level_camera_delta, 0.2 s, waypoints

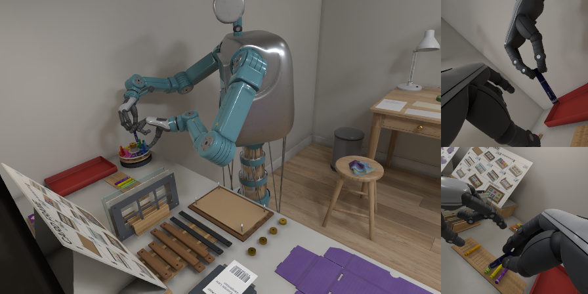R -408 462 1126, 21 92 -34, -45 -22 -86, 3, tips 15 37 124, 24 56 126, 6 54 125. L -361 482 1063, -72 68 -10, 69 72 -7, 54, tips 15 0 124, 15 -94 125, 7 -43 72. Base. Camera 1496, -3 46 89, 100 8 0

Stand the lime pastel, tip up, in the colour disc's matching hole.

R499511523507532513497t502511496i498492497m500497499 L477532485512474475501t500500500i500500500m500500502 B500500500
